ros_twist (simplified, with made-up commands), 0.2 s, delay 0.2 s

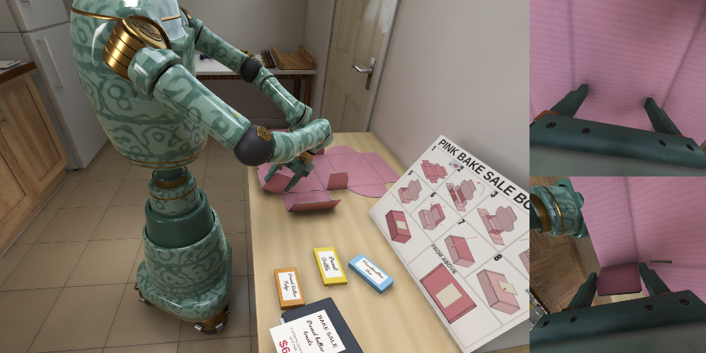R 380 -155 53, -57 -3 -82, 82 5 -57, 72. L 468 4 15, 0 0 -100, -100 0 0, 100. Base. Camera 258 -898 603, 9 82 -57, 100 -9 1

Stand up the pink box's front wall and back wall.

right_twist: {linear: {x: 0.073, y: 0.003, z: 0.021}, angular: {x: 0.02, y: -0.05, z: 0.00}}
right_gripper: {position: 0.082}
left_twist: {linear: {x: 0.000, y: 0.000, z: 0.000}, angular: {x: 0.00, y: 0.00, z: 0.00}}
left_gripper: {position: 0.100}
cmd_vel: {linear: {x: 0.000, y: 0.000}, angular: {z: 0.00}}
